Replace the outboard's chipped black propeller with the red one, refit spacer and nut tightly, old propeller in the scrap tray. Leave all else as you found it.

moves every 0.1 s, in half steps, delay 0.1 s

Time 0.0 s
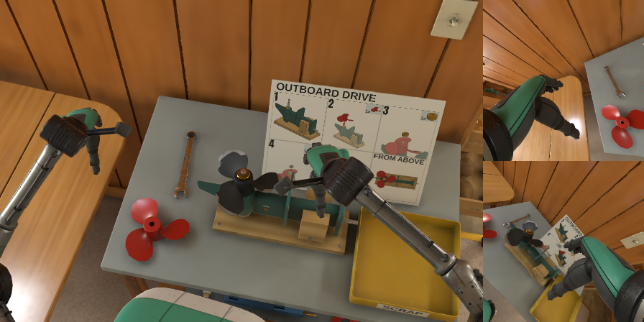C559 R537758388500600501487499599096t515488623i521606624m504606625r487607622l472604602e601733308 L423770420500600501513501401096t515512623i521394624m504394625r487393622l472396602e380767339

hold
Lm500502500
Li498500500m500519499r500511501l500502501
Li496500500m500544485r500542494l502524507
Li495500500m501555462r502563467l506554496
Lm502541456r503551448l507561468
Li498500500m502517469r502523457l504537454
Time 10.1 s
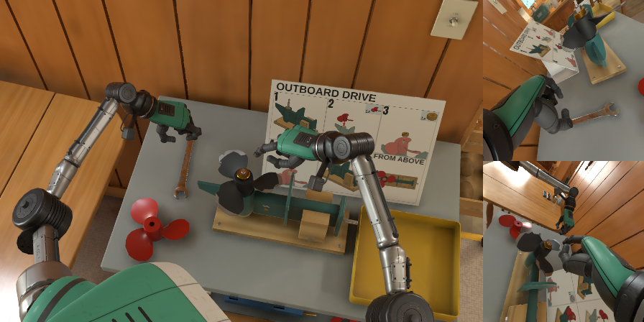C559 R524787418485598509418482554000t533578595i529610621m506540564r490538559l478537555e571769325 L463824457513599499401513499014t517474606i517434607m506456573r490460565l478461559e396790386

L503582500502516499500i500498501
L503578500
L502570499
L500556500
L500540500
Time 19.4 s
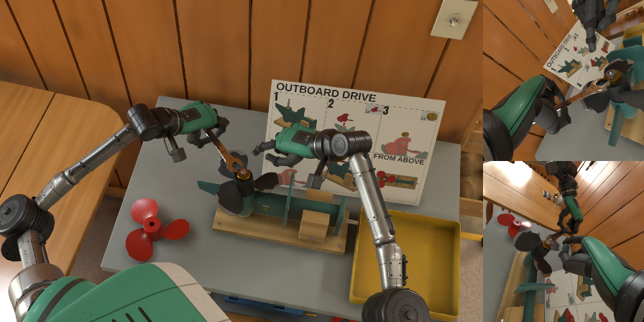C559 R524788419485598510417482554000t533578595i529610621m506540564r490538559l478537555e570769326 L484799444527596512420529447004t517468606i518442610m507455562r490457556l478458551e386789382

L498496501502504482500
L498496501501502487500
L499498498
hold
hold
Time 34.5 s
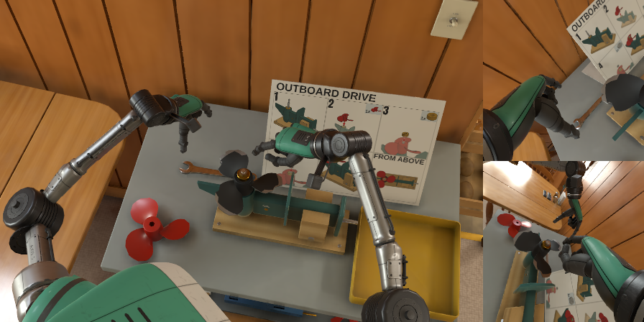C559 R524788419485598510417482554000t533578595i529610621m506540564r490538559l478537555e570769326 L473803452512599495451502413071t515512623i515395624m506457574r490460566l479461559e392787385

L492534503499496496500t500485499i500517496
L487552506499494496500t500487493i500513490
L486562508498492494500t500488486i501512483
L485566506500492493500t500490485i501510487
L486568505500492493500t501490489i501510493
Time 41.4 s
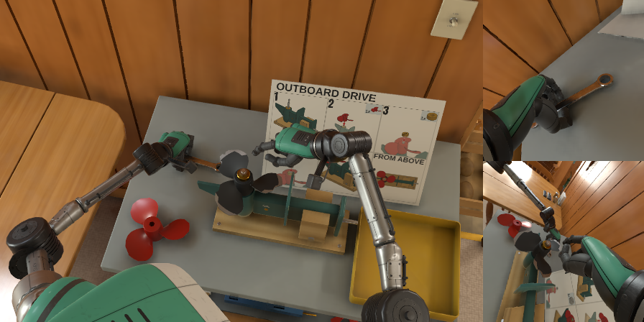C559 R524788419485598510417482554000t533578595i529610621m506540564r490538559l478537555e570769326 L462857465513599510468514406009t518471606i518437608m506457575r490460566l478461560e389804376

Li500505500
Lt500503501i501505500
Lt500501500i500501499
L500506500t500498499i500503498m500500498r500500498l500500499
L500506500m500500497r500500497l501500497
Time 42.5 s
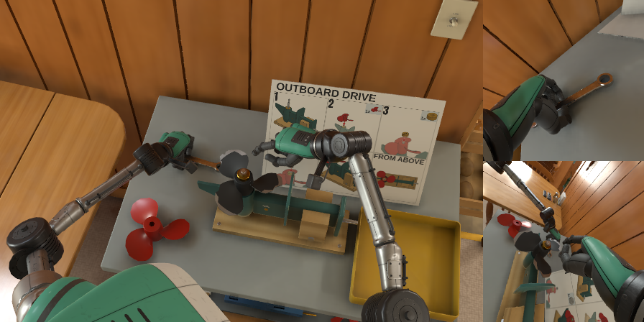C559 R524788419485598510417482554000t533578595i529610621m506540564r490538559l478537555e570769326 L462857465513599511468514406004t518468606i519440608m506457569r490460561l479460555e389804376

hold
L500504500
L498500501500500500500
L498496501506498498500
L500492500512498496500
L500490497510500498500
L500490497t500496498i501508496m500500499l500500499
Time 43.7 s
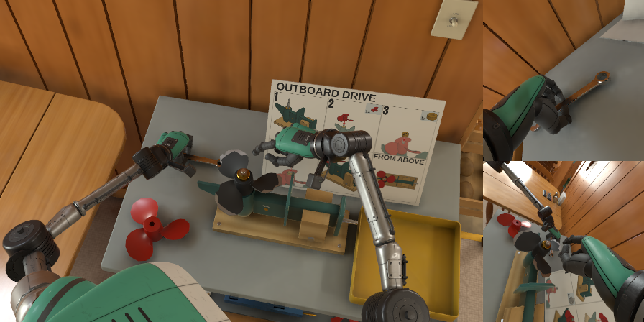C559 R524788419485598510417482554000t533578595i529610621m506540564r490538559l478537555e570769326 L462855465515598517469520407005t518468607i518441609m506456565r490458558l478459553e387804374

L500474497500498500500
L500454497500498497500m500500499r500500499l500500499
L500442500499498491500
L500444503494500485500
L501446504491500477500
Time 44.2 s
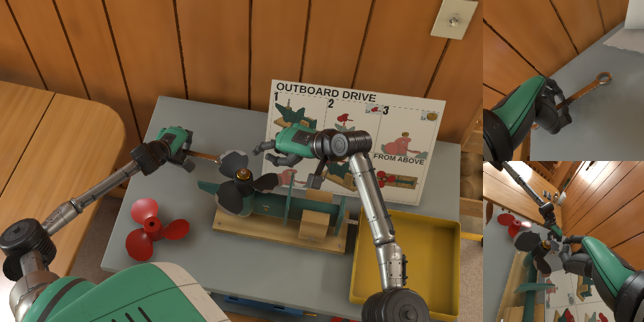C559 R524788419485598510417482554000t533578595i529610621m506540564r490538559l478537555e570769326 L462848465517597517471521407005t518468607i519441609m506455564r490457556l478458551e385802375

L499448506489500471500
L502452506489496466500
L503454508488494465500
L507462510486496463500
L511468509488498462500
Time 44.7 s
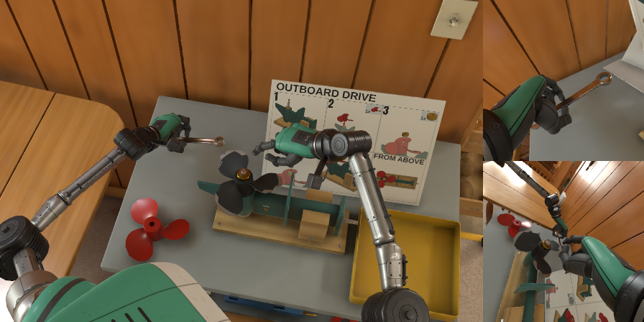C559 R524788419485598510417482554000t533578595i529610621m506540564r490538559l478537555e570769326 L463835466541591509478519404005t518468607i519441609m506455563r490457556l478458551e382799374

L516476509490498461500e502502499
L517478510491496462500
L520482508489496464500
L525488504489498464500
L528492505488500462500
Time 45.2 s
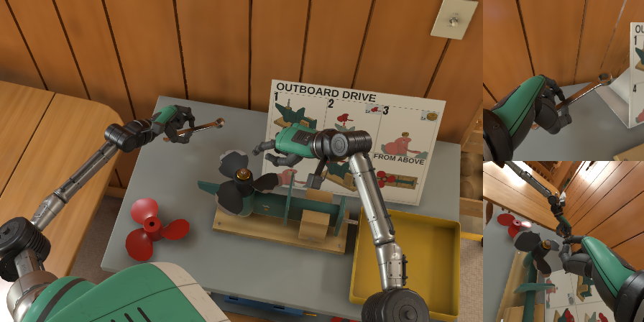C559 R524788419485598510417482554000t533578595i529610621m506540564r490538559l478537555e570769326 L468828468569573502486516402005t518468607i519441609m506455563r490457556l478458551e383801374

L529494504488500462500
L531496503491498462500
L530500501491496462500
L533500501491496462500
L534502500491498462500
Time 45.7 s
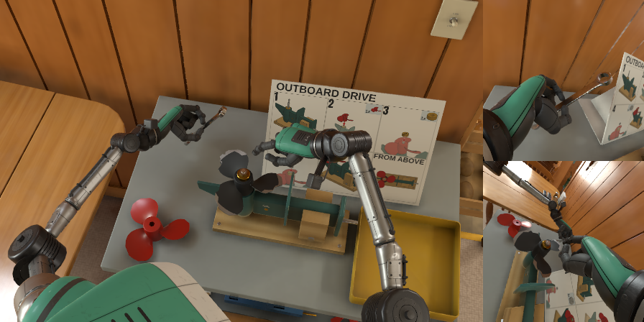C559 R524788419485598510417482554000t533578595i529610621m506540564r490538559l478537555e570769326 L477826469589546497491510401005t518468607i519441609m506455563r490457556l478458551e390809373

L534502500491500462500
L532504497489500464500
L528504498491500467500
L523506498493498469500
L518508497493500476500
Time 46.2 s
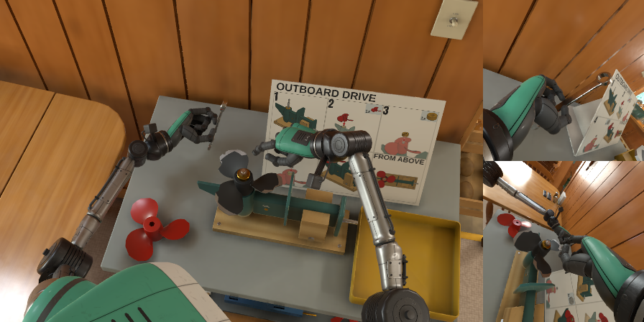C559 R524788419485598510417482554000t533578595i529610621m506540564r490538559l478537555e570769326 L486826469599512494494503400005t518467607i519441609m506455563r490457556l478458551e407820369

L513508498495500482500
L507502500498500490500
L504502499498500494500
hold
hold
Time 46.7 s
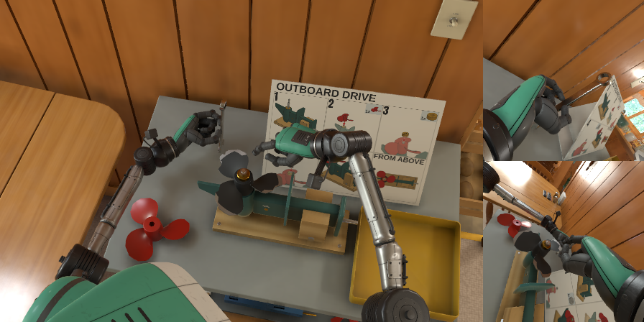C559 R524788419485598510417482554000t533578595i529610621m506540564r490538559l478537555e570769326 L489827469600500494494500400005t518467607i519441609m506455563r490457556l478458551e412821368

hold
L499500498
L497502500
L497504500
L497504500
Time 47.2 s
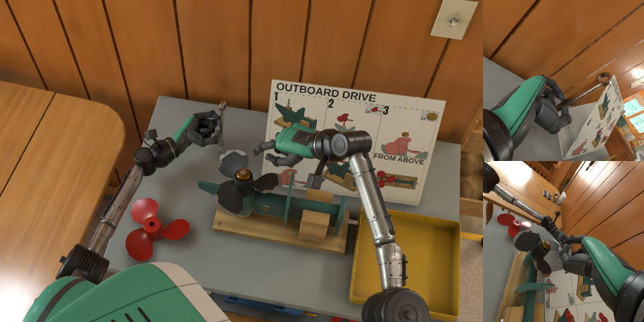C559 R524788419485598510417482554000t533578595i529610621m506540564r490538559l478537555e570769326 L488827469600500494494500400005t518467607i519441609m506455563r490457556l478458551e412821368

L500504500
L500504500
L499504498
L497504500
L497506500
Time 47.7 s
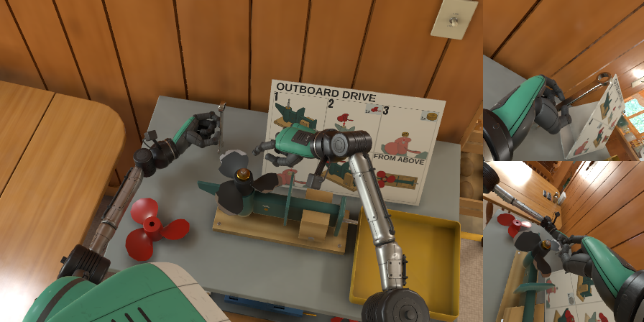C559 R524788419485598510417482554000t533578595i529610621m506540564r490538559l478537555e570769326 L488829469600500494494500400005t518467607i519441609m506455563r490457556l478458551e412822368

L498504501
hold
L500500500
hold
L499498498
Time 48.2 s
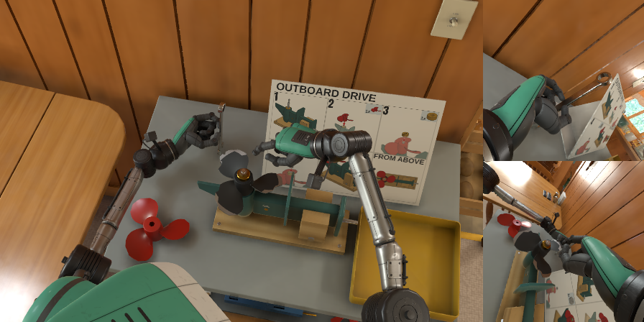C559 R524788419485598510417482554000t533578595i529610621m506540564r490538559l478537555e570769326 L488830469600500494494500400005t518467607i519441609m506455563r490457556l478458551e413822368

hold
hold
L500500500
L500502500
L499502498
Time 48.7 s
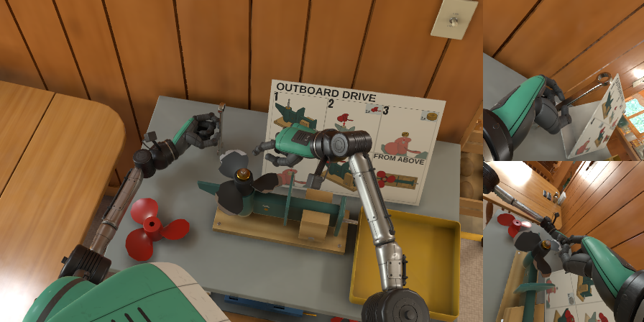C559 R524788419485598510417482554000t533578595i529610621m506540564r490538559l478537555e570769326 L488830469600500494494500400005t518467607i519441609m506455563r490457556l478458551e413822368

L497502500
L497504500
hold
L500504500
L500504500
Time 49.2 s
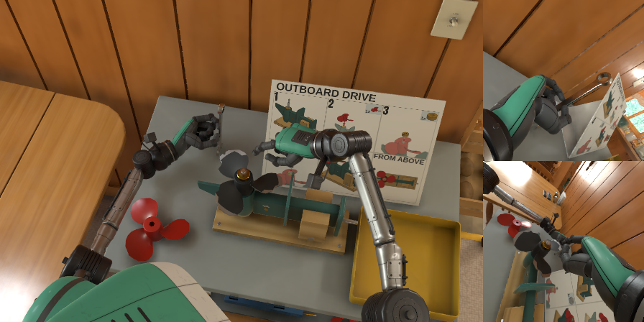C559 R524788419485598510417482554000t533578595i529610621m506540564r490538559l478537555e570769326 L487831469600500494494500400005t518467606i519441609m506455563r490457556l478458551e413822368

hold
L499498498
hold
L500498500
hold
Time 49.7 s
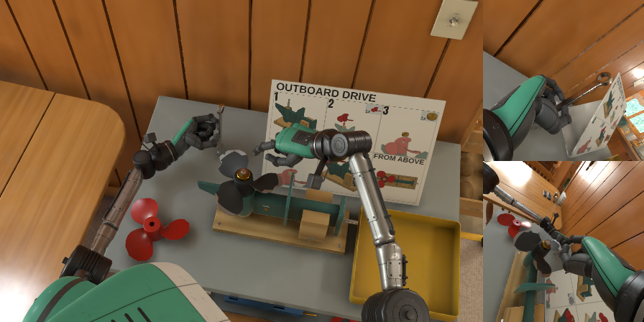C559 R524788419485598510417482554000t533578595i529610621m506540564r490538559l478537555e570769326 L487831469600500494494500400005t518467606i519441609m506455563r490457556l478458551e413822368

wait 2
L496500501
L490500502502498499500
L485500503
L483500504499500498500
L479502505t500494498i501510494m500500499
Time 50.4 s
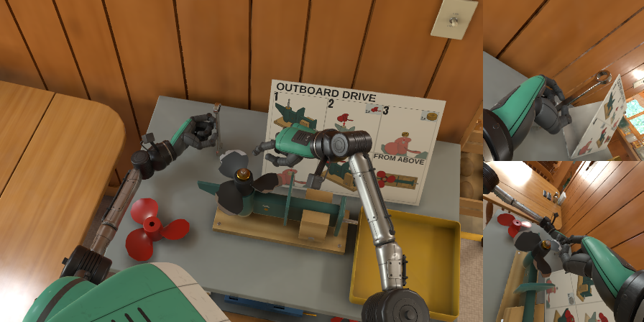C559 R524788419485598510417482554000t533578595i529610621m506540564r490538559l478537555e570769326 L486831470600499495495500400005t518467607i519441609m506455563r490457556l478458551e413822368

L477502506499500498500
L479504505
L481504504
L483506504
L486504505500500497500
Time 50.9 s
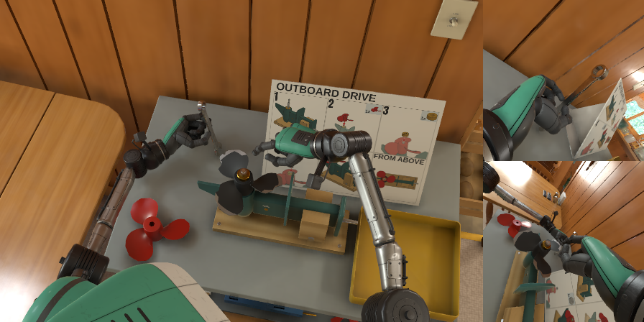C559 R524788419485598510417482554000t533578595i529610621m506540564r490538559l478537555e570769326 L480832471600498495495500400005t519468607i518441609m506455562r490457556l478458551e412821368

L491504501
L496502501
hold
hold
hold
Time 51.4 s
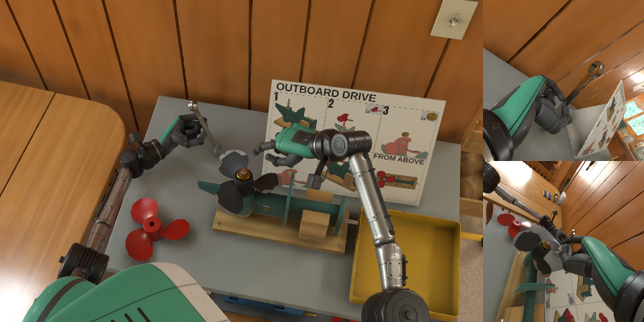C559 R524788419485598510417482554000t533578595i529610621m506540564r490538559l478537555e570769326 L478833472600497495495500400005t519468607i518441609m506455562r490457556l478458551e412821369

Lt500496498i501505497
Lt499500500i500501500
Lt500501500i500499500
Lt500502500i500498500
Lt500503500i500497500
Lt500503500i500497500
Lt499508501i499490499m500501504r500501502l500501503
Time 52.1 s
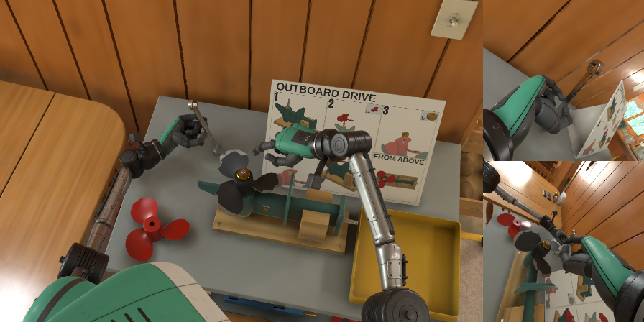C559 R524788419485598510417482554000t533578595i529610621m506540564r490538559l478537555e570769326 L478833472600497495495500400008t519470607i518439609m506455562r490457556l478458551e412821369

Lt498511500i498487499m500502507r500502506
Lt497510500i498488499m500500507l501502506
Lt498505499m500500506l501500503
Lm500500507r500500502l500500503
Lr500500502l500500502
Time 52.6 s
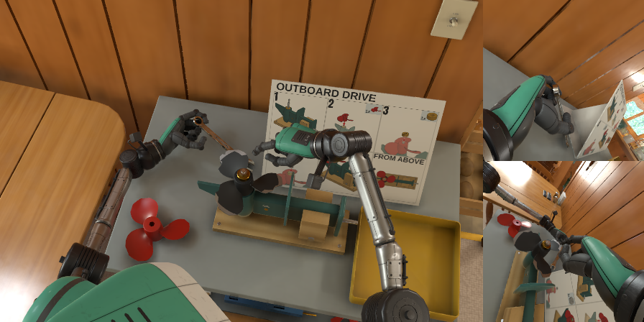C559 R524788419485598510417482554000t533578595i529610621m506540564r490538559l478537555e570769326 L478833472600497495495500400027t516482607i516424608m506456570r490459562l478460556e412821369

Lm500500505
Lm500499503r500500502
Li500500499r500500502l501500501
hold
L496500498
L490500497500500503500m500500499l500501501
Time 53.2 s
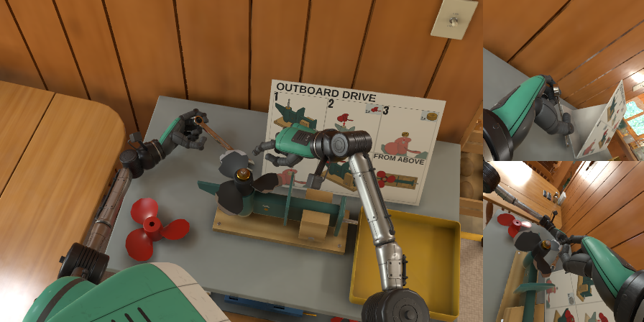C559 R524788419485598510417482554000t533578595i529610621m506540564r490538559l478537555e570769326 L478833472600497495495500400028t516482607i516423607m506456577r490459566l479460559e412821369

L480502499501500504500i500501500
L473502504502500506500
L464504508502500510500i500501500m500500499
L458504510504500512500i500501500m500500499
L452506512505500514500m500500498
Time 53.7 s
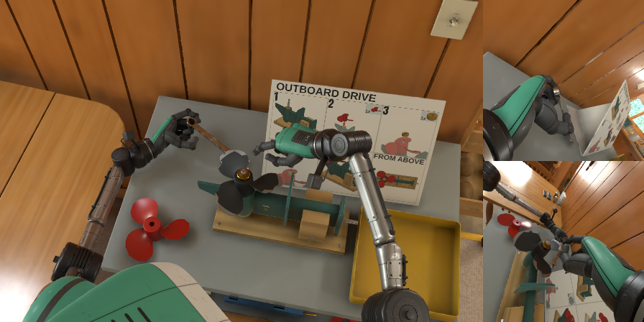C559 R524788419485598510417482554000t533578595i529610621m506540564r490538559l478537555e570769326 L472834473600503495495501400028t516482607i516423607m506456575r490460566l479461560e409820369

L447506515504500517500
L444508515505500521500
L444508515506500523500
L444512515507500524500
L443512516508500526500
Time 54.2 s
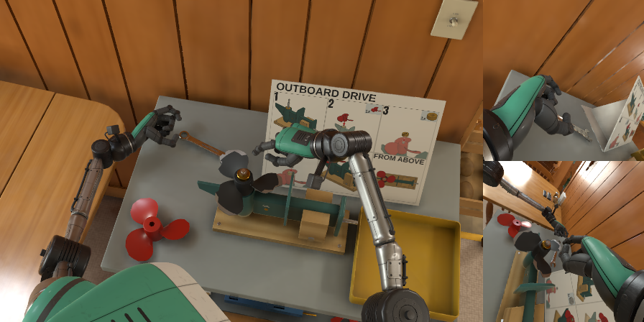C559 R524788419485598510417482554000t533578595i529610621m506540564r490538559l478537555e570769326 L458837476598520496495504400027t516482607i516424607m506456574r490460566l479461560e403816372

L444512515508500529500
L446512513507500531500
L450508513510502535500
L455504512511500536500e466474507
L462498509509500538500e461476500
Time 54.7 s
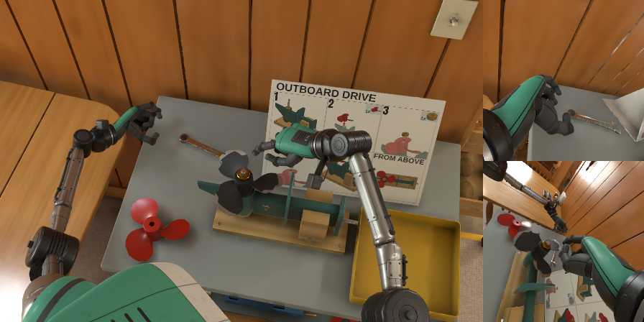C559 R524788419485598510417482554000t533578595i529610621m506540564r490538559l478537555e570769326 L444841480589546498492511401027t516482607i516424607m506456574r490460566l479461560e397810375

L470492506509500538500
L479482505509500538500
L490474502510500539500
L497470500512500538500
L505468497511500536500
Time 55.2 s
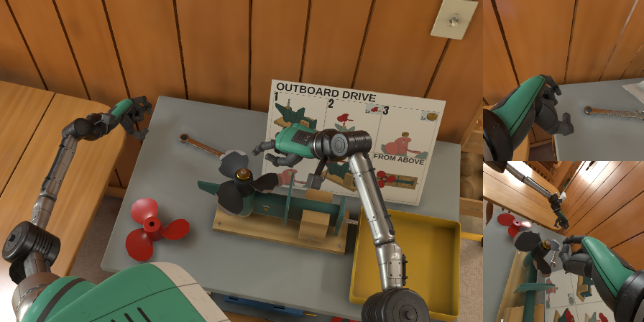C559 R524788419485598510417482554000t533578595i529610621m506540564r490538559l478537555e570769326 L437838482568573503488516402027t516482607i516424607m506456574r490460566l479461560e387804374

L509472496510500535500
L513476498509500533500
L512482496506500525500
L508490497503500515500
L504496499
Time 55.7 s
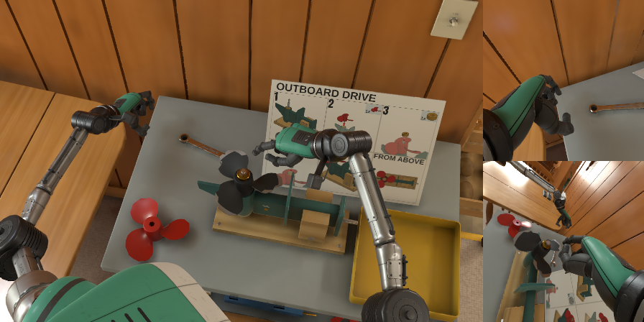C559 R524788419485598510417482554000t533578595i529610621m506540564r490538559l478537555e570769326 L439833481546588509483519403027t516482607i516424607m506456574r490460566l479461560e382798375

hold
hold
hold
L519508496500506507500
L540520494499514516500
L560528492496520522500
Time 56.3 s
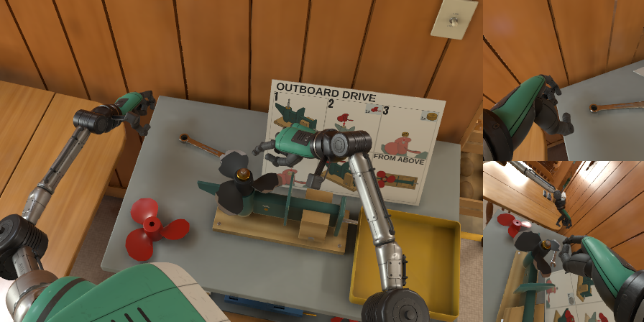C559 R524788419485598510417482554000t533578595i529610621m506540564r490538559l478537555e570769326 L440833481544589509481519404027t516482607i516424607m506456574r490460566l479461560e382798375

L569534493496522525500
L573536493497522527500
L570538492497522527500
L562542491498518521500
L553546492498512514500
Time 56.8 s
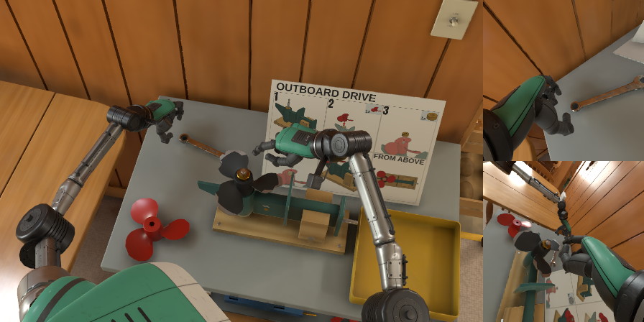C559 R524788419485598510417482554000t533578595i529610621m506540564r490538559l478537555e570769326 L457843479525597499460509409027t516482607i516424607m506456574r490460566l479461560e397799382

L535546495
L518542497
L503534498501500502500
L502522499
L500512500
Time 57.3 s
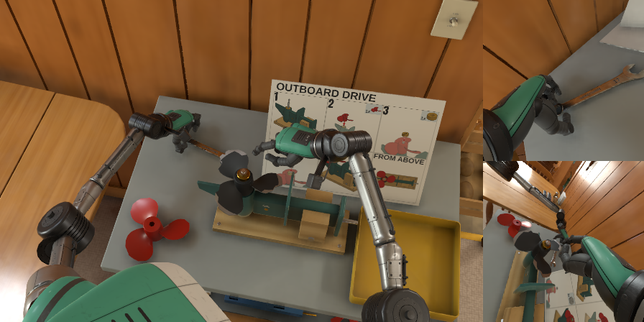C559 R524788419485598510417482554000t533578595i529610621m506540564r490538559l478537555e570769326 L464854478518598497455505411027t516482607i516424607m506456574r490460566l479461560e406801384

hold
hold
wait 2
Lt500497499i500503500
Lt501491499i501508500
Lt501488500i501512501
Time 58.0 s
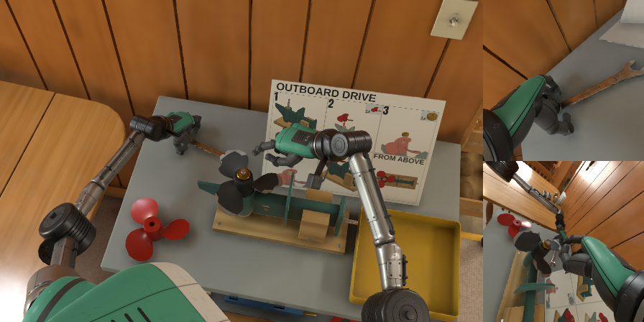C559 R524788419485598510417482554000t533578595i529610621m506540564r490538559l478537555e570769326 L464855478518598497455505411027t516482607i516425607m506456574r490460566l479461560e406801383

Li500505500
Lt501495500i501505500
Lt500506500i501503499
Lt500504499i501506498m500500498r500500498l500499498
Lt500501500i500501500m500500501r500500501l501500500
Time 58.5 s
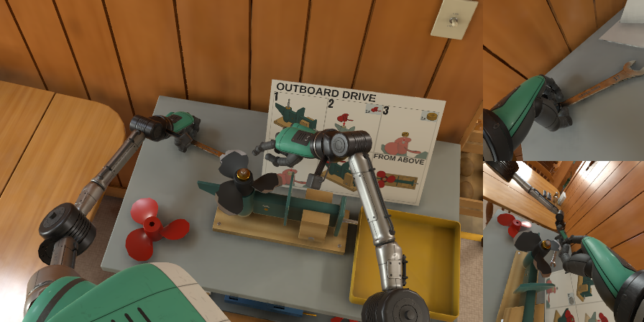C559 R524788419485598510417482554000t533578595i529610621m506540564r490538559l478537555e570769326 L464855478518598497455505411011t517471607i518435608m506456574r490460566l479461560e406801383

Lt500497500m500500501r500500501
Lt500496500l500500501
Lt500499499i500502499
Lt500497498i500504498m500500498r500500498l500500498
L497500500t500499500i500501500m500501500r499500500l501500500
